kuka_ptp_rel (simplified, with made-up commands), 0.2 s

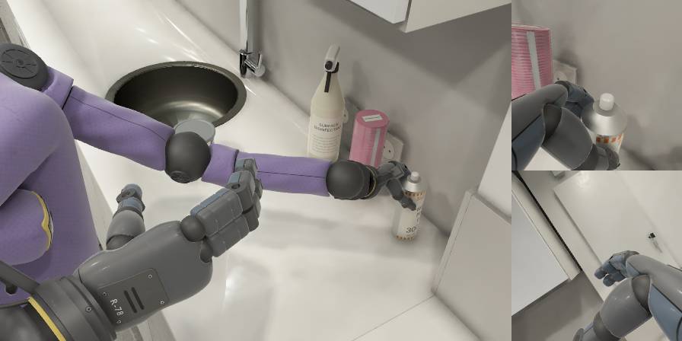R joints 70 35 -33 111 -102 43 -101, 479 -63 544, -10 99 -12, 96 13 26, 83, tips 17 -11 104, 26 92 107, 7 92 107. L joints 56 15 -12 40 -30 -56 123, 717 477 112, 73 8 -67, 11 -99 -1, 45, tips 17 -9 106, 26 -70 107, 7 -70 107. Torso joints 445. Camera 609 -344 819, -19 74 -64, 97 25 0

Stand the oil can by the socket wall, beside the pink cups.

L: PTP_REL {A1 0.21, A2 -0.10, A3 -0.07, A4 -0.47, A5 -0.13, A6 0.18, A7 0.20}
L: GRIP(30.3)
